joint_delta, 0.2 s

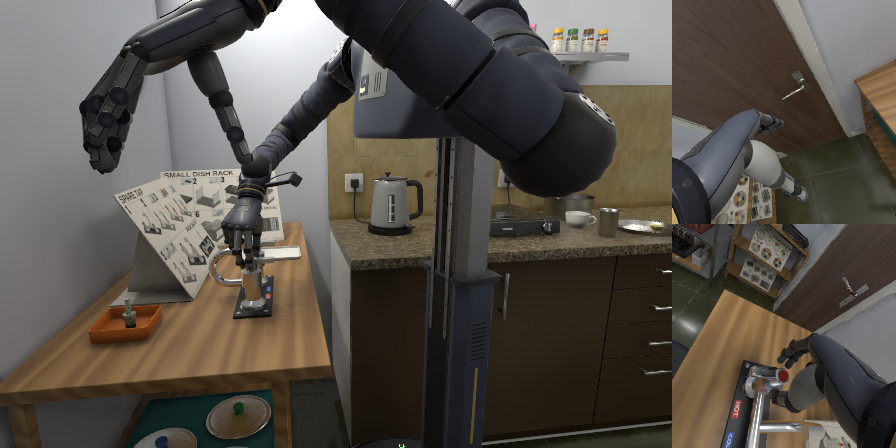R joints 32 54 -73 120 41 -43 9, 369 -114 120, 0 0 -100, 52 86 0, 40, tips 15 19 124, 24 74 126, 7 74 125, -10 40 62, -22 39 55. L joints 23 51 0 120 50 -96 23, 494 359 376, 0 0 -100, -100 0 0, 96, tips 15 12 123, 21 -106 124, 4 -106 125, -13 -107 122, -28 -104 102. Torso joints 911. Base. Camera 491 762 392, -34 -91 -22, -94 35 -1

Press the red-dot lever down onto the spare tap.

R503501501504503496501501t500500500i499500500m500500500r500500501l501499502 B500500500
